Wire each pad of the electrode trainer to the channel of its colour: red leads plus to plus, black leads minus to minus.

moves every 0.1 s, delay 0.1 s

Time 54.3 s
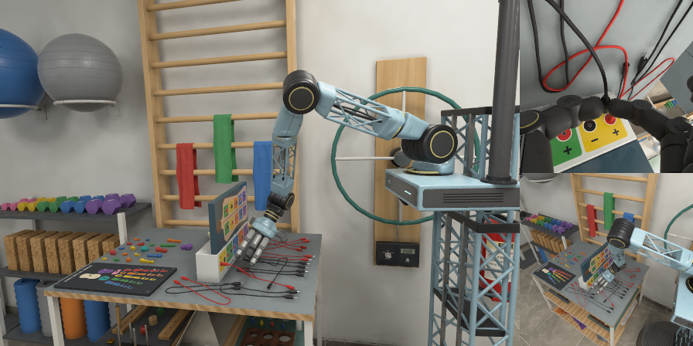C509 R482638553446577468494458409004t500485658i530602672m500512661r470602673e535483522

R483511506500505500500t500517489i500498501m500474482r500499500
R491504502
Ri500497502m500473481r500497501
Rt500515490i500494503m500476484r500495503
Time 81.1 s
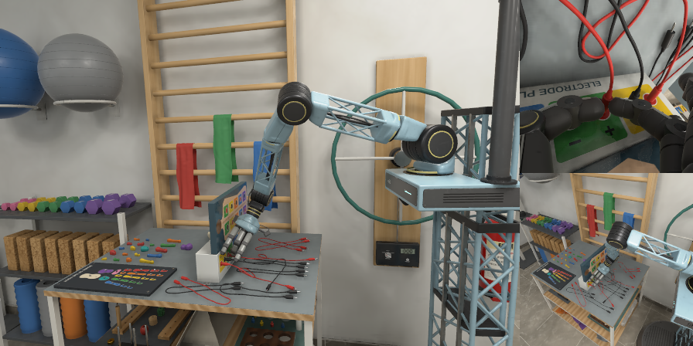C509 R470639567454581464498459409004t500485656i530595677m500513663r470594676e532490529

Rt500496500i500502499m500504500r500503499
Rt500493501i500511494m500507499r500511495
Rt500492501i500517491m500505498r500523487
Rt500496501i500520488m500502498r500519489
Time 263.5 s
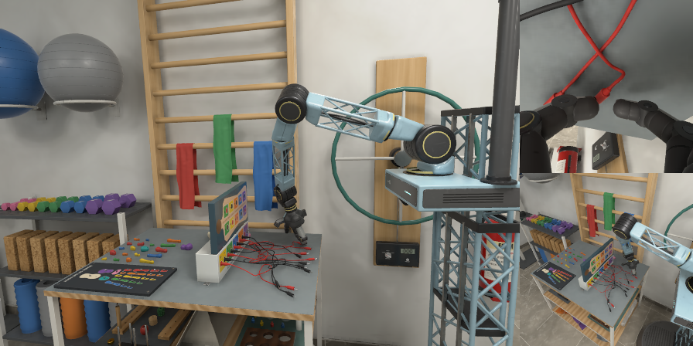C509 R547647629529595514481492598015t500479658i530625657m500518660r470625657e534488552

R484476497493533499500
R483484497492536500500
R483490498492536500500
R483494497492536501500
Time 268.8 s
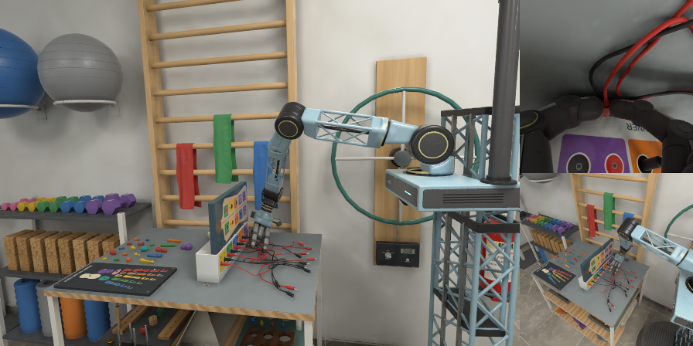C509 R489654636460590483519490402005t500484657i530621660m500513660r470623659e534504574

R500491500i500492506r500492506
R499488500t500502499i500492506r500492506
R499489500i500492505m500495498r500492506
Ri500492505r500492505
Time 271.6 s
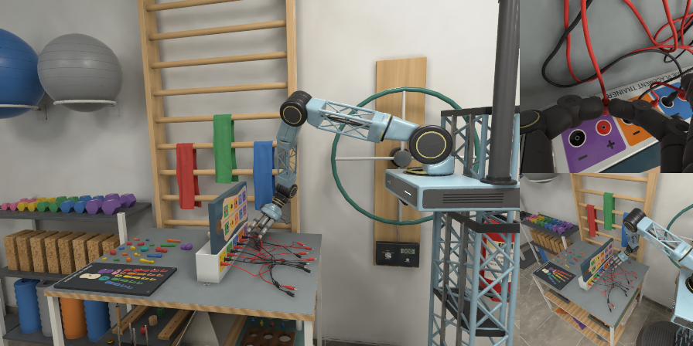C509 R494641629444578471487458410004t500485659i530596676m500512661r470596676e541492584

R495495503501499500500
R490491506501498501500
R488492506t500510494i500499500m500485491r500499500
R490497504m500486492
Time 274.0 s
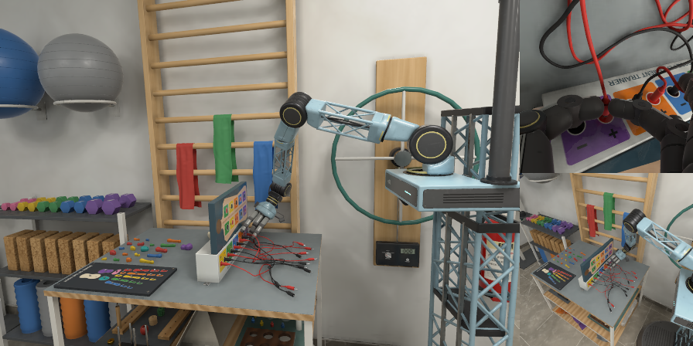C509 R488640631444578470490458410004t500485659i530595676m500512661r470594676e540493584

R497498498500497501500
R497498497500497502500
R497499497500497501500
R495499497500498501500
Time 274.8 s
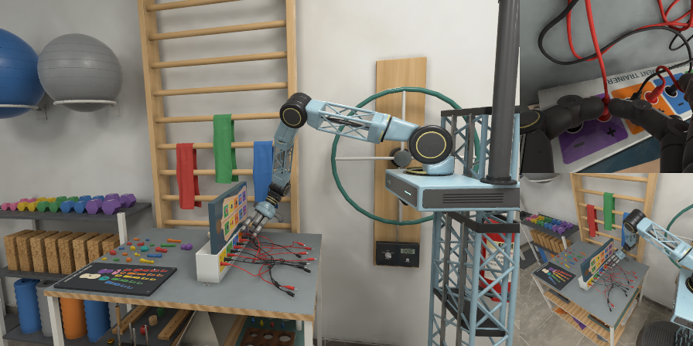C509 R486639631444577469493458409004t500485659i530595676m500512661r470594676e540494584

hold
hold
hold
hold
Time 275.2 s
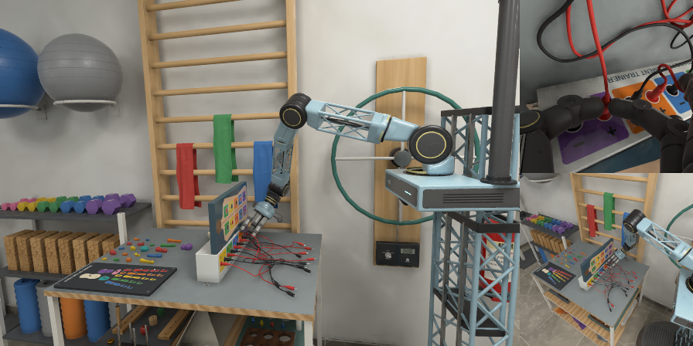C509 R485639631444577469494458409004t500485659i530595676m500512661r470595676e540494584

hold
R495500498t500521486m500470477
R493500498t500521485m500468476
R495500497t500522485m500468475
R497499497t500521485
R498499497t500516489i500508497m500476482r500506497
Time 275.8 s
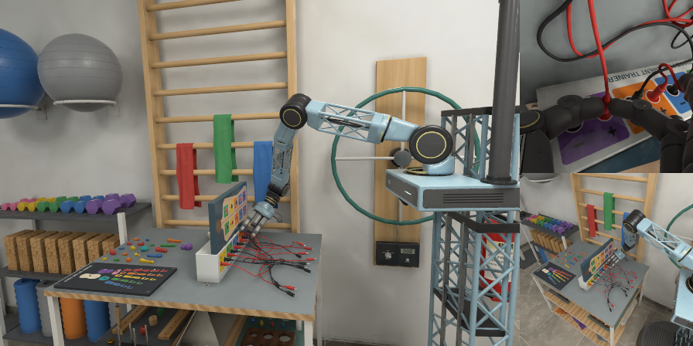C509 R485639631444576468494458409004t500485659i530595676m500512661r470595676e540494585

Rt500504495i500520489m500492493r500511495
Rt500496499i500523486m500504498r500526484
Rt500495499i500520486m500506499r500517489
Rt500495500i500519484m500507500r500516488
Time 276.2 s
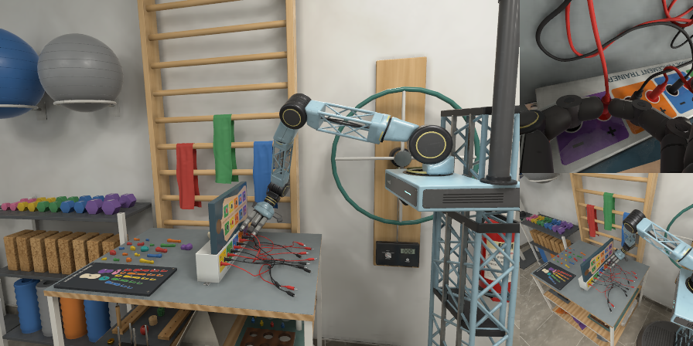C509 R485639631444577468494458409006t500483658i530613666m500513659r470612667e540494584

Ri500516486r500510492
Rt500499500i500513488m500501500
R502500499
R508502497500500497500
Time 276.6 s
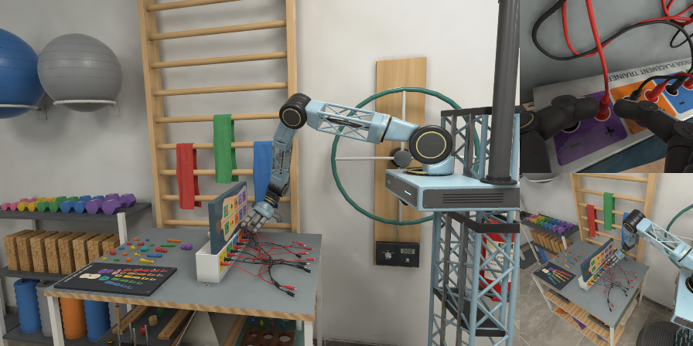C509 R484639630444577468494458409015t500480658i530630652m500518660r470625657e540494584

R513504495499500494500i500501499
R510505495i500499501
R504504498i500498502
R501503500i500497503
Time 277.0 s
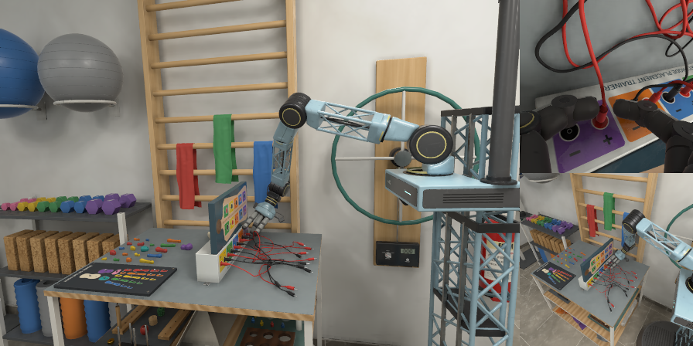C509 R488641629448579468492458409015t500480658i530630652m500518660r470625657e540494583

Ri500498502
R500500500i500498502
Rt500504500i500498502m500497500
Rt500505500i500498502m500495500
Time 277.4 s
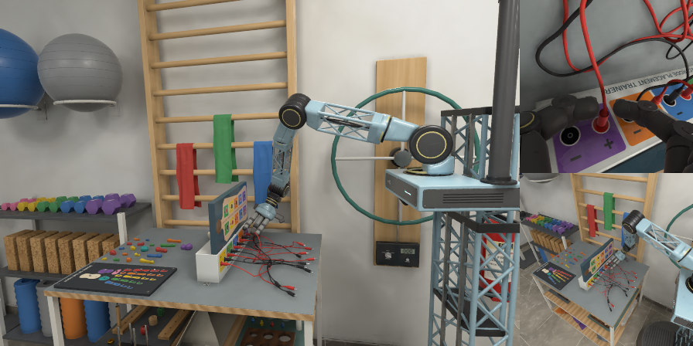C509 R488641629448579468492458410014t500480658i530626655m500518660r470625657e540494583

Rt500505500
Rt500504500m500495500
Rt500504500m500495500
Rm500495500
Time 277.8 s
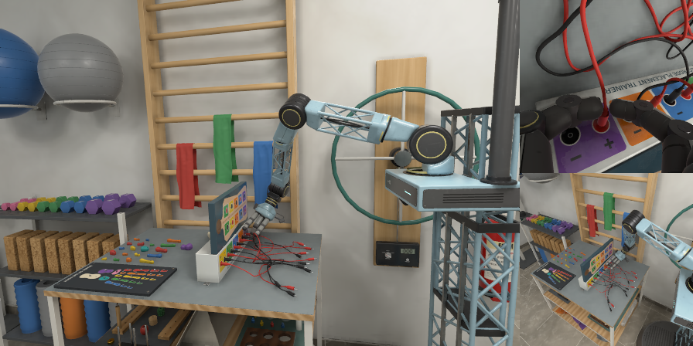C509 R488641629448579468492458410004t500485658i530625657m500512660r470625657e540495583

Rt500502498m500495497
Rt500510493i500497503m500483489r500496503
Rt500517488i500493506m500473480r500493506
Rt500519487i500492506m500470478r500492507
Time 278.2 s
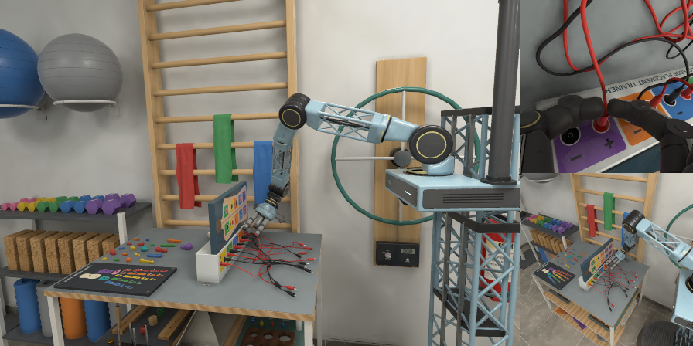C509 R488641629448579468492458410000t500486657i530623658m500510659r470623659e540494583

R499499500t500518488i500492506r500492506
R495498501t500518489i500492506m500472480r500492506
R492498501i500492505r500492506
R489498502i500492505r500492505
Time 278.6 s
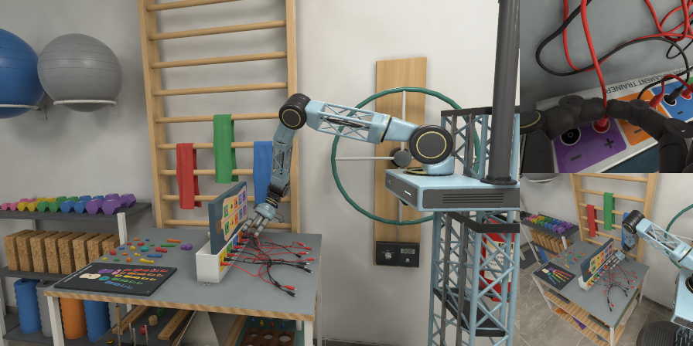C509 R488641629448579468492458410000t500488656i530614666m500509659r470613666e540495583

R488499502i500492505r500492505
R487499502i500492505r500495503
R486498501i500492505r500494503
R486498501i500492504r500494503
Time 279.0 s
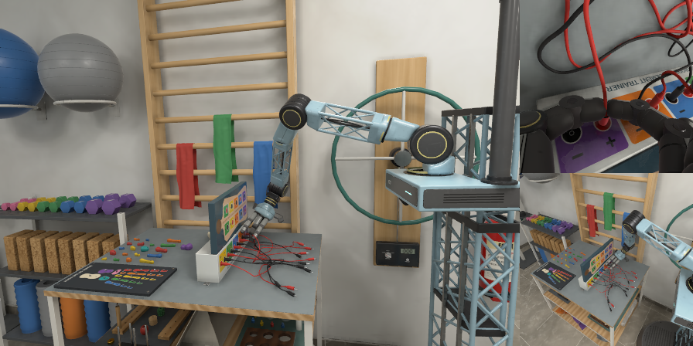C509 R487641630448579468492458410000t500488656i530606671m500509658r470606671e540495583

R489498501500499500500
R495498501i500496502r500495502
R499498500i500496502r500495502
R502498499
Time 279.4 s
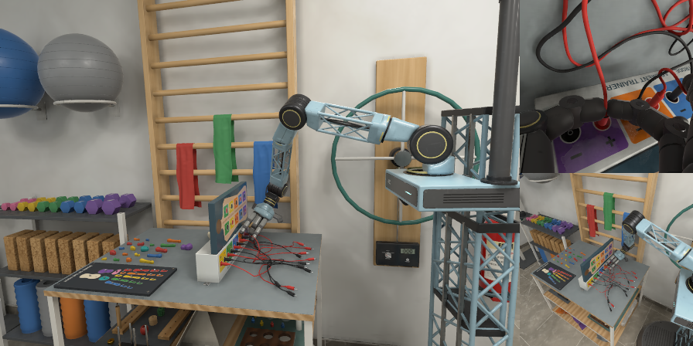C509 R486641629448579468492458410000t500488656i530598675m500509659r470599675e539495583

R503498499r500497501
R503499499
hold
Rm500471478
hold
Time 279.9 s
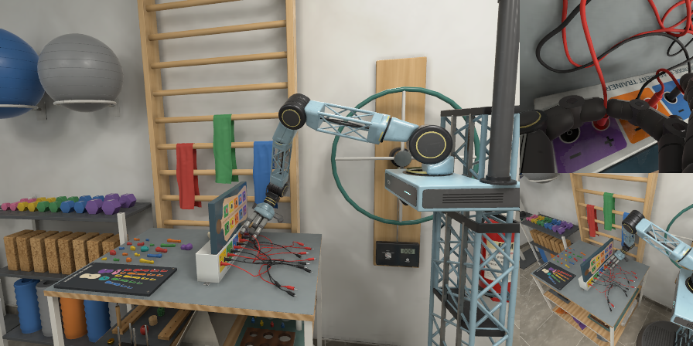C509 R487641629448579467493458410000t500488656i530596676m500509659r470595676e539495583

Ri500499500m500472479
Rt500512492i500507496m500479485r500508497
Rt500501498i500517491m500496495r500520489
Rt500493501i500522486m500508500r500523486
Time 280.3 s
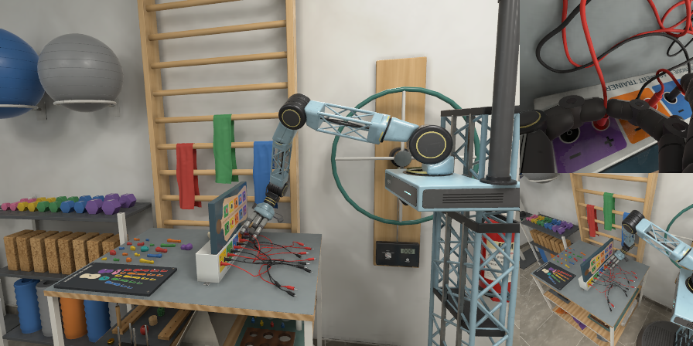C509 R487641629448579467493458410000t500487657i530602673m500509659r470602673e539495583

Rt500492502i500519487m500510501r500518488
Rt500492501i500513490m500510501r500514489
Rt500495501i500511491m500506501
Rt500498500i500509493m500502500
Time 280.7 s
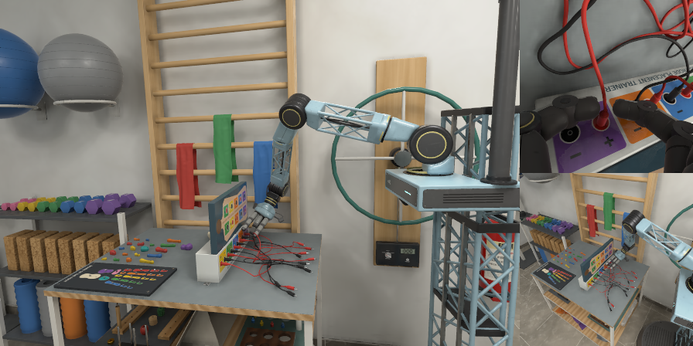C509 R487641629448579467492458410017t500479658i530621660m500519660r470622659e540494583

R501499499t500501500i500507494m500499500
R506494498t500501500i500505495
R514489495500498500500
R526483489501492499500i500502498
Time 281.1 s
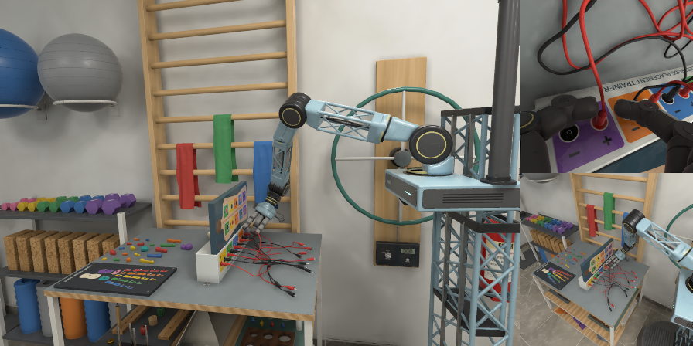C509 R489640629448579468493458409016t500479658i530626655m500519660r470624657e540494583

R537482481502485499500
R542486475502476499500i500501499
R544494471503470499500i500497503
R542499472503466499500
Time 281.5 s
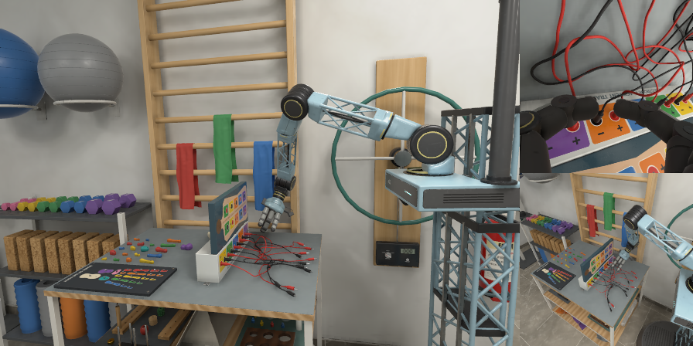C509 R506633619460581457519462410016t500479658i530627654m500518660r470624657e541485579

R539501472503464500500
R533500475503463500500
R527501476504462500500i500499501e491505478
R520501477504461500500
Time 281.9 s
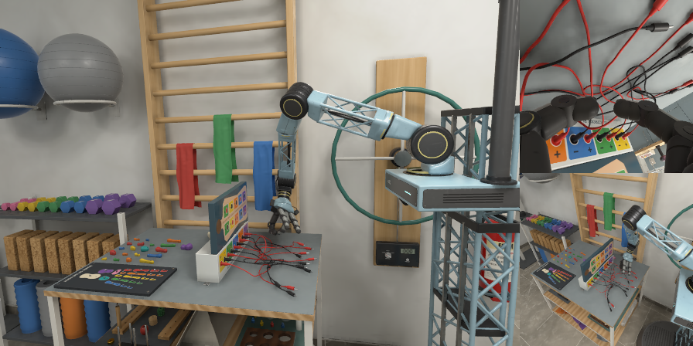C509 R520633609483583447561467428016t500479658i530625656m500518660r470624657e539485574

R516501477503461501500
R513500479503461502500
R512501479503462502500
R511502479503462503500
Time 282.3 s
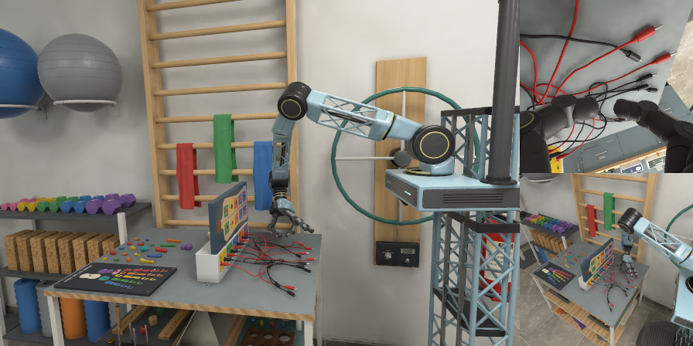C509 R526634600508586449591473468016t500479658i530625657m500518660r470624657e537485563

R511503479502462503500
R511504480501461503500
R511504479501462503500
R511505478501462504500
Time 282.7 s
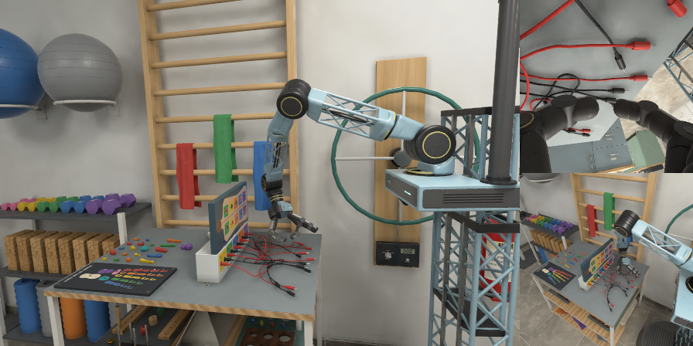C509 R531635592528588461596478519016t500479658i530625657m500518660r470624657e535484551

R511504478500462504500
R511504479500462504500
R510505480499463503500
R511505479499463503500
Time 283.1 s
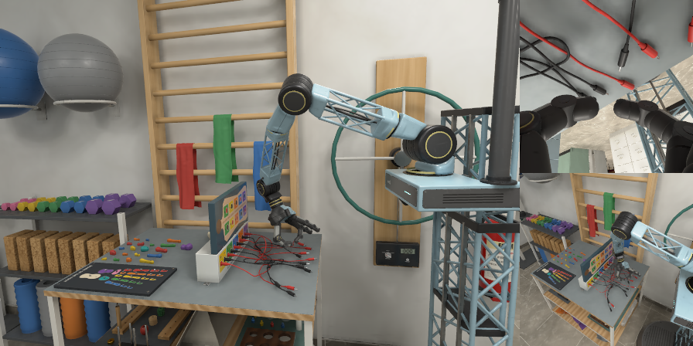C509 R536637584539589478574484565016t500479658i530625657m500518660r470624657e535481538

R510505479498463503500
R510505480498466503500
R509506483498471502500e504498470
R506506489499479501500e502503471
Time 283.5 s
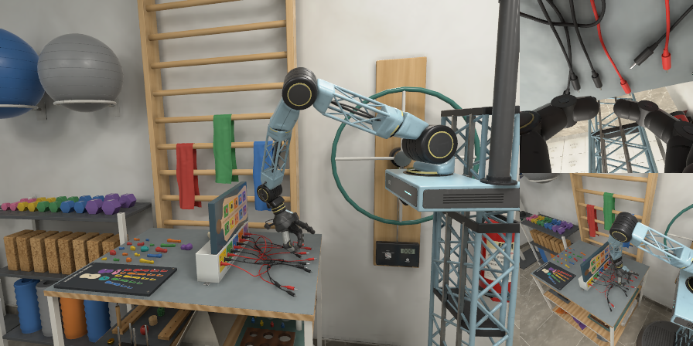C509 R540639576542591494536489592016t500479658i530625657m500518660r470624657e537477527

R504504493499487501500e500506478
R502502497500494500500e500502489
R501501499500498500500
hold
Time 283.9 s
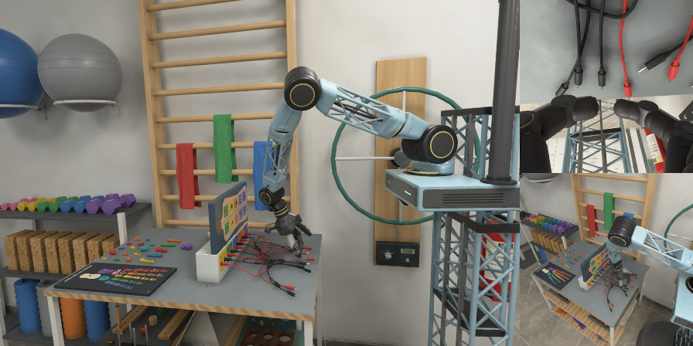C509 R541641575542591499524490596016t500479658i530625657m500518660r470624657e537479521

hold
hold
R494504501499500497500
R487509502499499494500e490526495
R482518503498498492500e486543487
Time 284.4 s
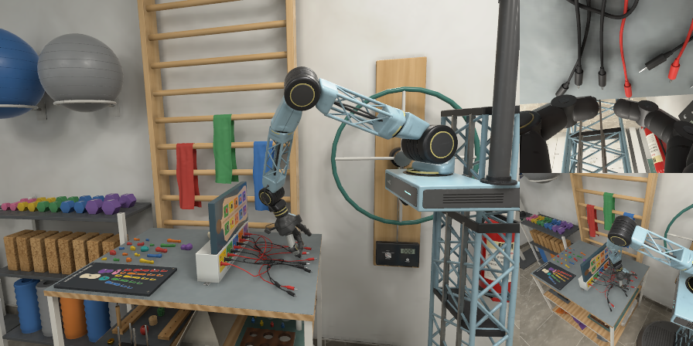C509 R540641575544590498524490596016t500479658i530625657m500518660r470624657e536483520

R483524502498497492500e485550488
R490525502499498495500
R497521501
R505514500
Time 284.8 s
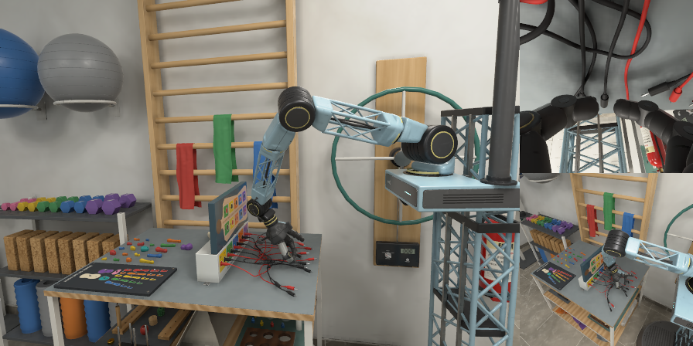C509 R534650576552585498521489597016t500479658i530625657m500518660r470624657e531498518

R509508498
R512504498
R515503497500500500500
R515503497
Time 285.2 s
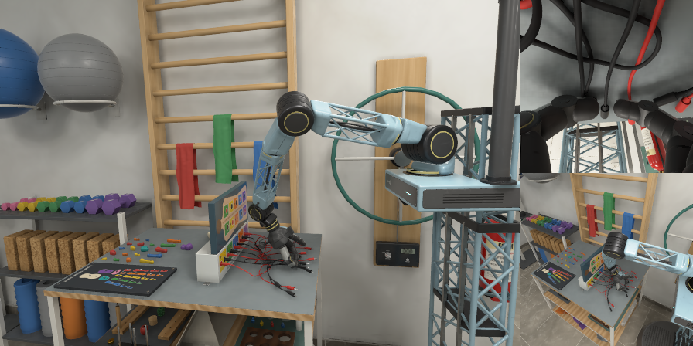C509 R538653575551586498521490597015t500480657i530625657m500518660r470624657e531498518

R512503497t500499502
R508503498
Rt500498503
Rt500497503
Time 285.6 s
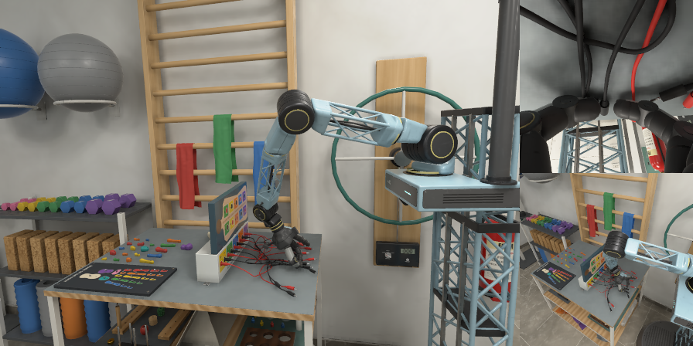C509 R541653574551586498521490597013t500482656i530625657m500518660r470624657e531497518

hold
Rt500496504
hold
Rt500495504
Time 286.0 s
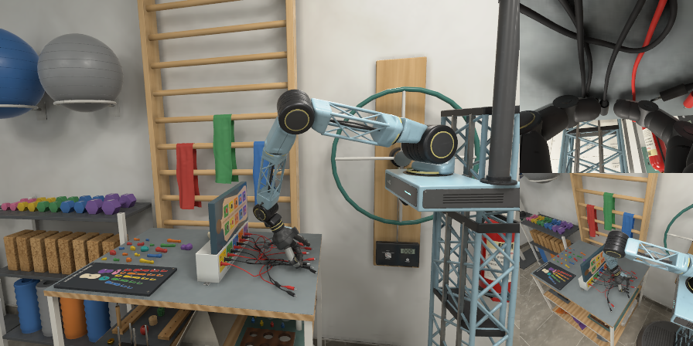C509 R541653574551586498521490597014t500482656i530625657m500518660r470624657e531497518

Rt500495504
Rt500495504
R505501499
R507500498t500494504
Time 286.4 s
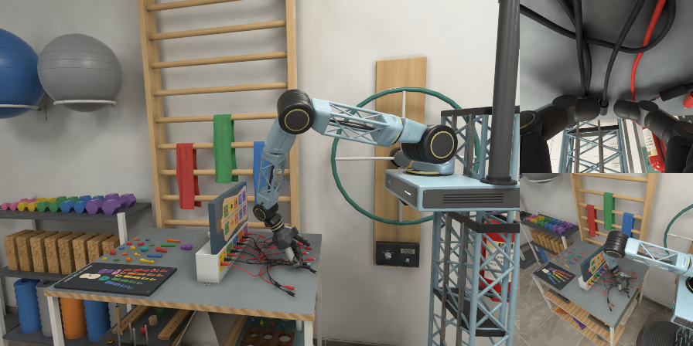C509 R541653574551586497521490597014t500481657i530625657m500518660r470624657e531497518

R506502498
R503504498
Rt500496503
hold
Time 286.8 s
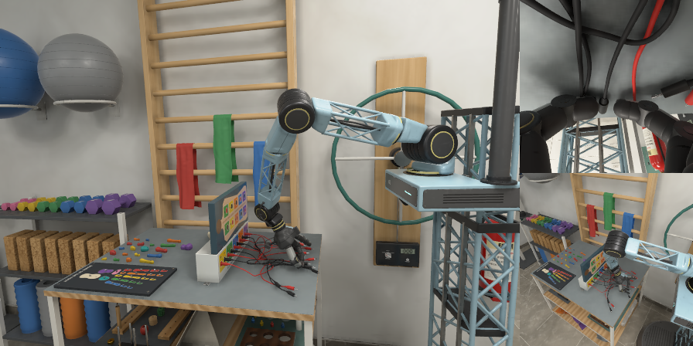C509 R542653574551586497521490597016t500479658i530625657m500518660r470624657e531497518

hold
Rt500496503
Rt500502500m500497500
Rt500505500m500495500
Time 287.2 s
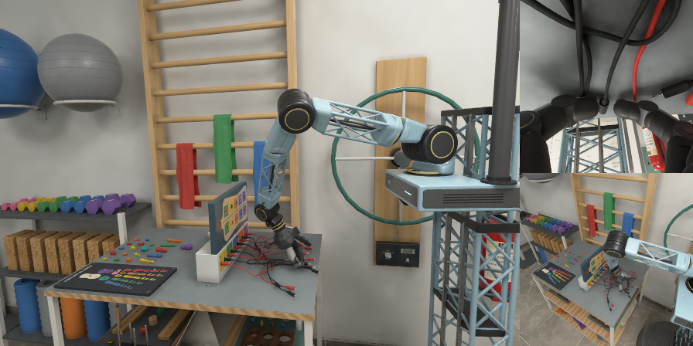C509 R542653574551586497521490597016t500479658i530625657m500518660r470624657e531497518

hold
Rm500495500
Rt500498500m500495500
R502503502m500495500
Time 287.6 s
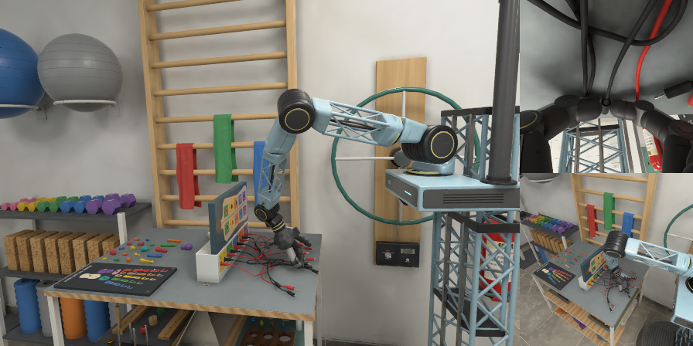C509 R542653573551586497521490597007t500483657i530625657m500514660r470624657e532497518

Rm500495500
Rt500500501m500499500
Rt500503500i500497502m500497498r500496504
Rt500504500i500493506m500496498r500493506
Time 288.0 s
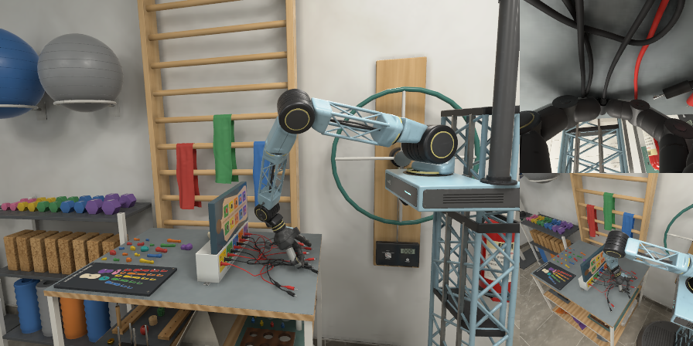C509 R542653574551586498521490597005t500481657i530625657m500510660r470624657e531497518

R501501500i500493506r500493506
R501497501i500492506m500496498r500492506
R501493501t500504499i500492506r500492506
R501490501i500492506m500495497r500492506
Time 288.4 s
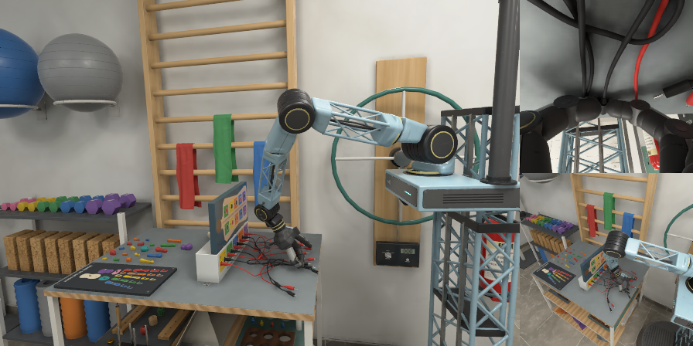C509 R542653574551586498521490597005t500482657i530618663m500510660r470617663e532496517

R500490500i500492505r500492505
Rt500503499i500492505m500496498r500493504
Ri500496502m500497498r500497502
Rr500499500
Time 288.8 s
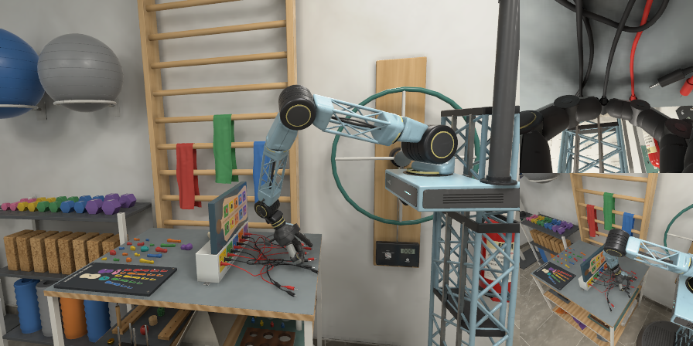C509 R542649574551586498521490597004t500482658i530607670m500510660r470607670e533494516

Ri500501499r500502499
R501499500t500504499i500502499m500494497r500503498
R500492500500501500500t500507497m500489494r500502499
R500483501500502500500t500510495i500498501m500484491r500498501
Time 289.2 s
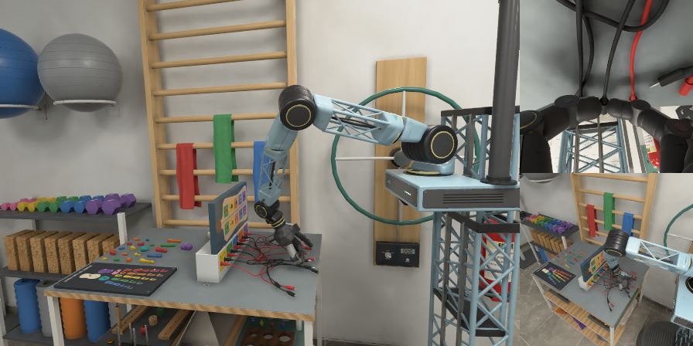C509 R543649574552586498521489597004t500483658i530609669m500510660r470609669e533493516

R499474504500507500500t500510494i500494504m500484490r500495503
R498471508501514499500t500509495i500492505m500486492r500492504
R495477514502524498500i500492505m500485491r500492504
R494487517503531498500t500511493i500494503m500482488r500493504
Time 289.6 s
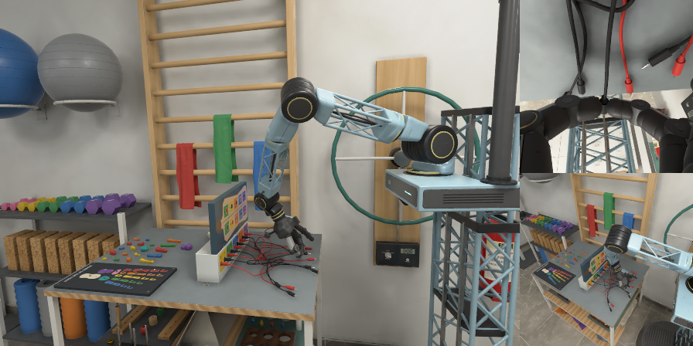C509 R542639576551585492534488593004t500483658i530603672m500510661r470603672e534486520

R493495520503536498500t500512493m500481488r500494503
R493497520503538497500t500513492m500480487r500497502
R491497521502538497500t500514492i500499500m500479486r500499500
R490497521501537497500i500501499m500478486r500502499
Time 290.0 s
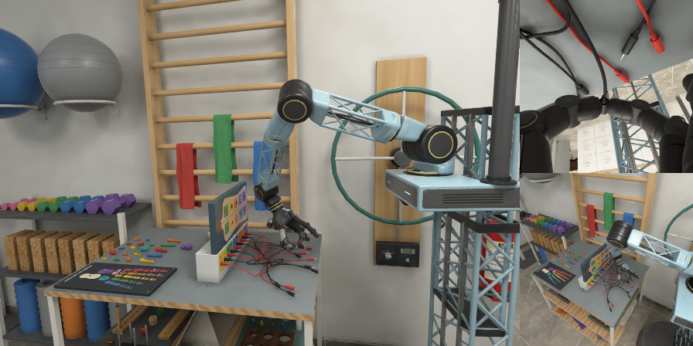C509 R539636583546584472574482565004t500483658i530599675m500510661r470597675e532489535

R488497522501537497500t500515491m500478485
R487497522501537497500i500502499m500477485r500503499
R485496521501538497500t500515490m500476483e501505534
R486496521500538496500e502505533
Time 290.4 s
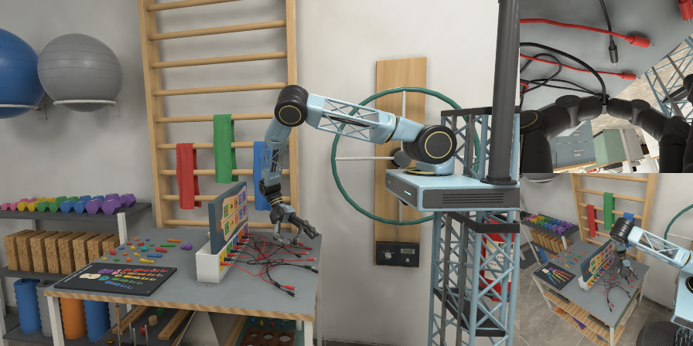C509 R534635590532584456594478526004t500483659i530599674m500510661r470599674e532491546

R486497521499537496500t500516489i500499501m500475482r500499500e503503532
R486498521499537497500e505500532
R485498521498537497500t500517489i500498501m500474481r500498501e506499530
R485499521498538497500
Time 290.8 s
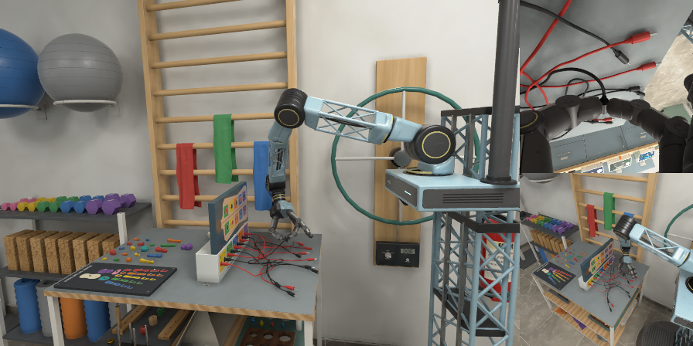C509 R527634599507582443591471470004t500483659i530599674m500510661r470599674e534493562

R482500522498537498500t500518488i500497501m500473480r500497501
R479500523498537498500
R475500523497537498500
R474500524497537498500i500498501m500472480r500499501
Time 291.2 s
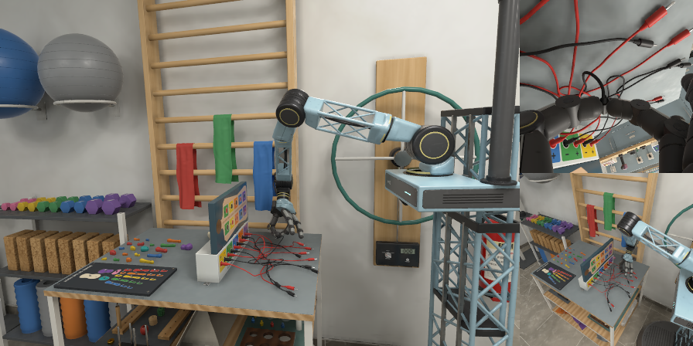C509 R520634607484581443567467434004t500483659i530597675m500510661r470596675e536492569

R474500528497536499500
R476501534497535500500
R478505541497534500500
R479510546497532500500
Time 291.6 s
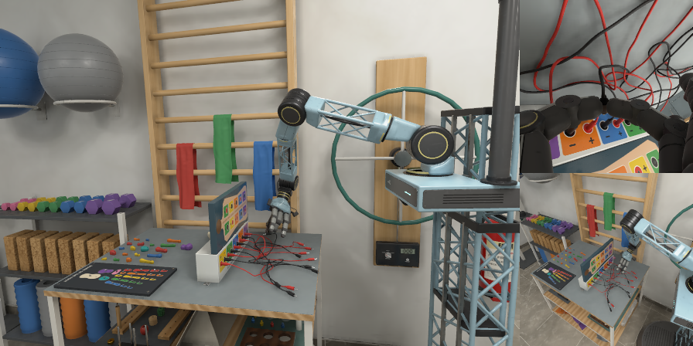C509 R508634621457579455521461411004t500483659i530595676m500510661r470596676e539491579

R478514541498526501500
R478516533499519501500e499518512
R481514520500511501500
R485509511501505501500
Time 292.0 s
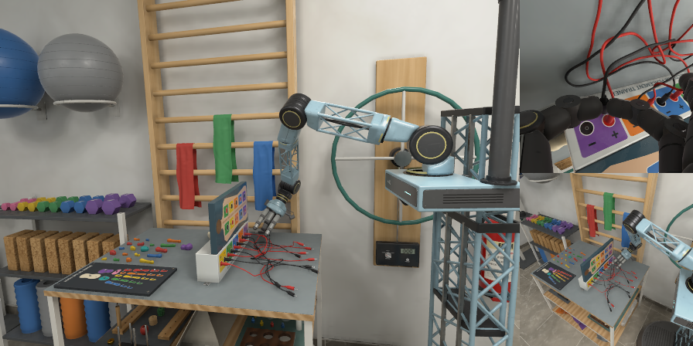C509 R499639637445577469491457410004t500483659i530595676m500510661r470595676e539498585

R492505504501502500500
R497501501501501500500t500515490i500498501m500476484r500498501
Rt500512492i500495502m500481488r500495502
Rt500509494m500486491r500496501
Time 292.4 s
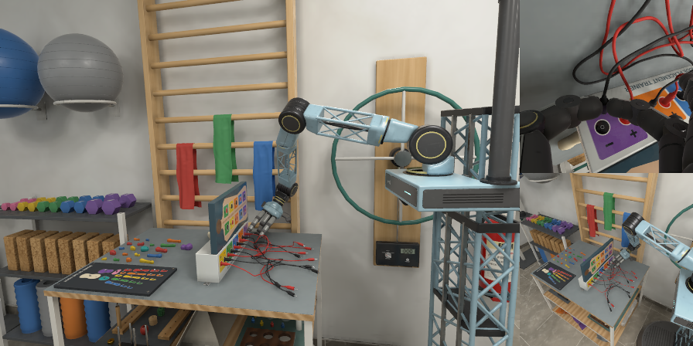C509 R496641639443577471488458410004t500483659i530594677m500510661r470595677e539499585

Ri500499500r500498500
Ri500502499r500501499
hold
hold
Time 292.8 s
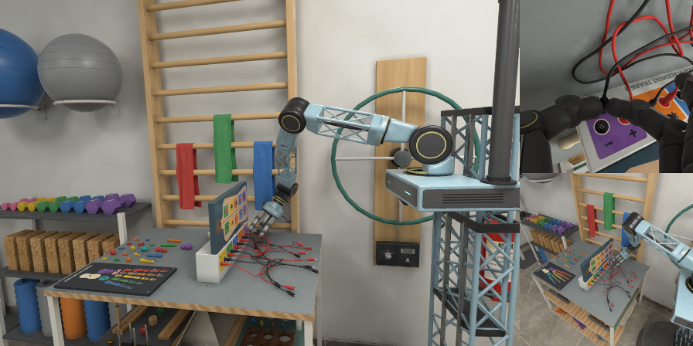C509 R496641638443577471488458410004t500483659i530592677m500510661r470592677e539499585

R497496504500498500500i500502499r500502499
R492491507501497501500
R490492508
R490496504
